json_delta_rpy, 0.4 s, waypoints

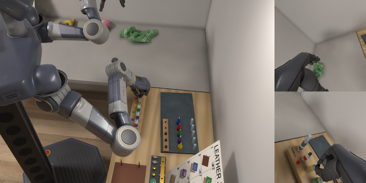R 460 -123 124, 0 0 -100, 100 -2 0, 0, tips 15 36 123, 16 57 124, 7 45 63, -10 42 56, -22 41 51. L 478 263 381, 0 0 -100, -100 0 0, 96, tips 15 12 123, 21 -106 124, 4 -106 125, -13 -107 122, -28 -104 102. Base. Camera 97 -908 1041, 28 63 -72, 91 -40 0

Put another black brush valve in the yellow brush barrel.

{"right": {"position": {"x": 0.2, "y": -0.3, "z": -8.4}, "thumb": {"thumb_x": 1.1, "thumb_y": 10.1, "thumb_z": -3.2}, "index": {"index_x": 1.6, "index_y": -9.7, "index_z": -3.6}, "middle": {"middle_x": 0.0, "middle_y": 0.0, "middle_z": -0.1}, "ring": {"ring_x": -0.1, "ring_y": 0.2, "ring_z": -0.3}, "little": {"little_x": 0.3, "little_y": 0.0, "little_z": 0.0}}, "left": {"position": {"x": -0.1, "y": 0.0, "z": 0.0}}, "base": {"forward": 0.1, "left": 0.0, "turn_left": 0.0}}
